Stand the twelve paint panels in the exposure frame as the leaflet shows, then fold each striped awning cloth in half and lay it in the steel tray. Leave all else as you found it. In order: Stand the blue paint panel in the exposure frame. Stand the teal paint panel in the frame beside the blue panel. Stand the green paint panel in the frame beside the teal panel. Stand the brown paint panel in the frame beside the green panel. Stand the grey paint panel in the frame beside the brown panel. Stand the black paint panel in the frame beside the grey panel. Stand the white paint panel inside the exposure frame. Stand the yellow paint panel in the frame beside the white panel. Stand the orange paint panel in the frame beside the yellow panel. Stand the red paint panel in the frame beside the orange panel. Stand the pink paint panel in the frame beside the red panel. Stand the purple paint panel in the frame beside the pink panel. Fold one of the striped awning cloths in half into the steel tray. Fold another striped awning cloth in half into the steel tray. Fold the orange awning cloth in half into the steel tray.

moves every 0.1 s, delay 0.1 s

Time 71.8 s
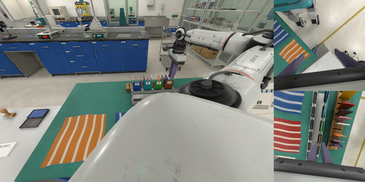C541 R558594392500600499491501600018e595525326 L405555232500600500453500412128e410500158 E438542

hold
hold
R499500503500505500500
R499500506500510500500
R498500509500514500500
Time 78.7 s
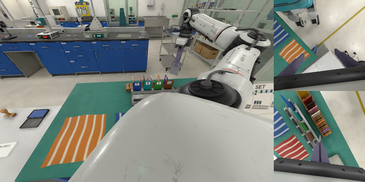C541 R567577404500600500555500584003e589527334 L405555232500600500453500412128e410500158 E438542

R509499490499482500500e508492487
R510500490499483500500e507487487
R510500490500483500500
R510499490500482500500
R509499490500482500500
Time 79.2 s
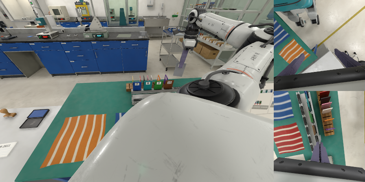C541 R572577398500600500524500597003e593523328 L405555232500600500453500412128e410500158 E438542

R509501490500483500500
R508509491500485500500
R507519493499488500500
R504531497499493500500
R501538499
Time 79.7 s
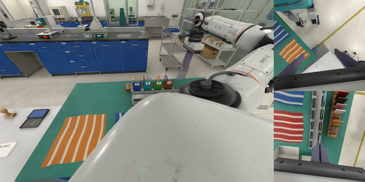C541 R577581393501600500494500600003e597523322 L405555232500600500453500412128e410500158 E438542

R500534500e503511498
R500525500
R499513500
hold
hold
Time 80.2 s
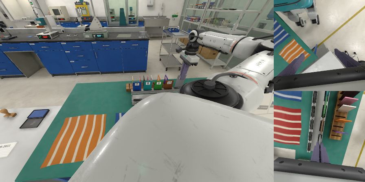C541 R577597393500600499492501600003e598528321 L405555232500600500453500412128e410500158 E438542

hold
R501500500
R501502501
R501504501501501501500
R500505500
R500505499
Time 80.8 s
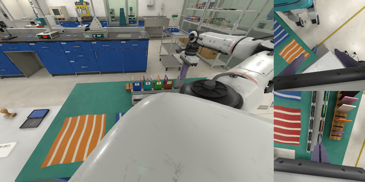C541 R578598393500600500492500600003e598528321 L405555232500600500453500412128e410500158 E438542

R500505500
R500506501
R500505500
R500505500
R500505500
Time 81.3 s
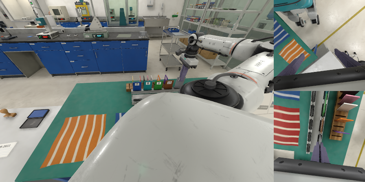C541 R578601393500600500492500600003e599529321 L405555232500600500453500412128e410500158 E438542

R500505500
R500505500
R500505500
R500505500
R500505500
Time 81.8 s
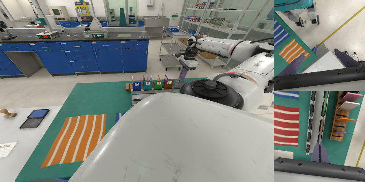C541 R578604393500600500492500600003e599529321 L405555232500600500453500412128e410500158 E438542

R500505500
R500506500
R500506500
R500505500
hold
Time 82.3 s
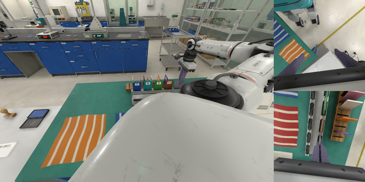C541 R578607393500600500492500600003e598530322 L405555232500600500453500412128e410500158 E438542

R500500501
R500500500
hold
hold
hold
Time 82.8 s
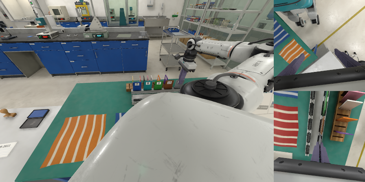C541 R578607393500600500492500600003e598529322 L405555232500600500453500412128e410500158 E438542

hold
R500500500500500500515
R500501500
hold
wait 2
R500495500
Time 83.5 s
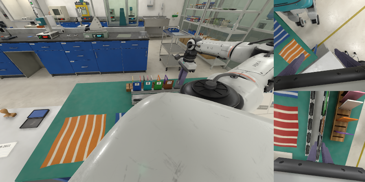C541 R578607393499600500493500600018e599529321 L405555232500600500453500412128e410500158 E438542

R500489500
R500482500500499499500
R500476500
R500477500
R500483500
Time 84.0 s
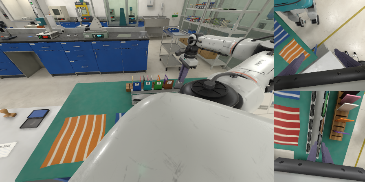C541 R578600393500600500492500600018e598527321 L405555232500600500453500412128e410500158 E438542

R501490500
R500496500
hold
hold
R499500500500501500500
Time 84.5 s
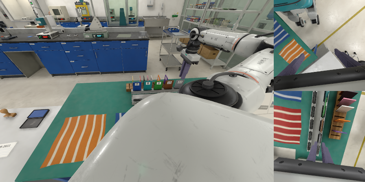C541 R578595393500600500492500600018e598526321 L405555232500600500453500412128e410500158 E438542

R494500502500505500500
R487500505500509500500
R480500507500513500500e493502512
R476500508500517500500e492503513
R474500509500518500500e490502515
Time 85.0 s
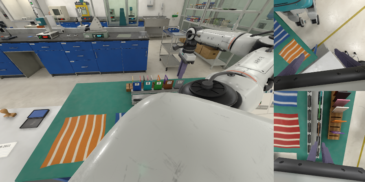C541 R572595395500600500505500600018e596526324 L405555232500600500453500412128e410500158 E438542

R475500509500518500500e490502514
R475501509500518500500
R475501509500518500500
R475500509500518500500
R475500509501518500500
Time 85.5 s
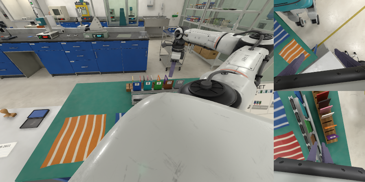C541 R558595400501600500538500592018e590527332 L405555232500600500453500412128e410500158 E438542

R474500509501518501500
R474500509500518501500
R475500509500518500500
R475500509500518500500
R475500509500518500500
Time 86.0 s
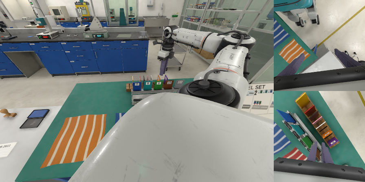C541 R544595405500600500567500574018e583529340 L405555232500600500453500412128e410500158 E438542

R475500509500518500500
R474500509501518500500
R474500509501518500500
R475500509500518500500
R475500509500518500500
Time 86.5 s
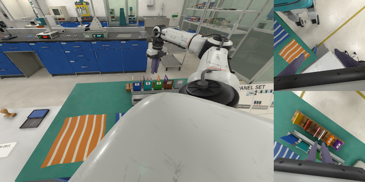C541 R530595410500600500589500546018e573533348 L405555232500600500453500412128e410500158 E438542

R475500509500518500500
R475501508501518500500
R477508507501516500500
R482516507500513500500
R490522504500507500500
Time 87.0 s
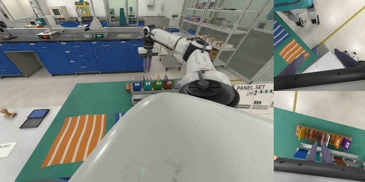C541 R517596414500600500599500514018e561538354 L405555232500600500453500412128e410500158 E438542

R497523501
R500521500
R500519500
R500519500
R500519501
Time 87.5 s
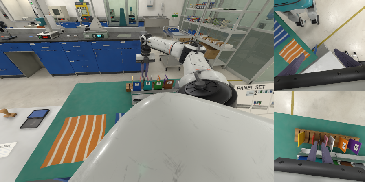C541 R514608415500600500600500508018e558540355 L405555232500600500453500412128e410500158 E438542

R500518500
R500517500
R500510500
hold
R500500500
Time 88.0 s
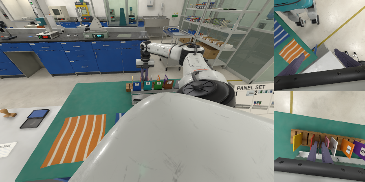C541 R514617415500600500600500508018e558542355 L405555232500600500453500412128e410500158 E438542

hold
R500500500500500500482
hold
hold
hold
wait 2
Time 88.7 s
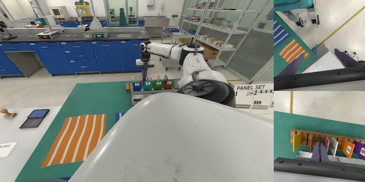C541 R514617415500600500600500508003e558541355 L405555232500600500453500412128e410500158 E438542

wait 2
R500488500
R500475500
R500465500
R500459500
R500455500
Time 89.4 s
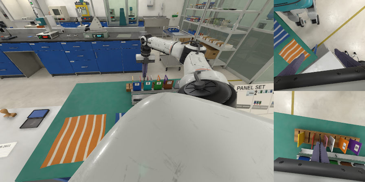C541 R514605415500600500600500508003e559540355 L405555232500600500453500412128e410500158 E438542

R500455500
R500456500
R501458499
R510468497500495500500
R520480495500489500500
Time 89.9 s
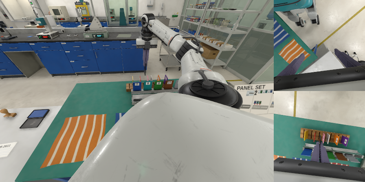C541 R515581415500600500600500509003e555538356 L405555232500600500453500412128e410500158 E438542

R529490493500485500500
R532497492500483500500
R533500492500482500500
R532500492499482500500e527496488
R533500491499482500500e524497486
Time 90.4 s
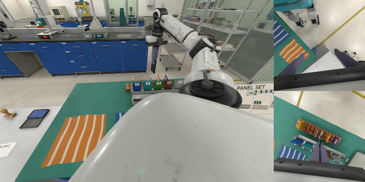C541 R531577411500600501592500539003e567535351 L405555232500600500453500412128e410500158 E438542

R533500491500482500500e524498486
R533500492500482500500e521496486
R532500492500482500500
R533500492500482500500
R533500491499482500500e519489482
